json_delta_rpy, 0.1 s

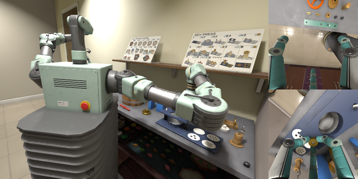R 98 -559 896, 0 0 -100, 92 -40 0, 22, tips 0 -19 146, 17 9 146, -16 9 147. L 559 291 1095, 0 0 -100, 0 -100 0, 142, tips 0 82 147, 71 -41 147, -71 -41 147. Base. Camera -539 -323 1213, 95 10 -28, 11 -99 4

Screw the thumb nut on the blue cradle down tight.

{"right": {"grip": 0.05, "middle": {"middle_x": -0.1, "middle_y": 0.0, "middle_z": -0.9}}}
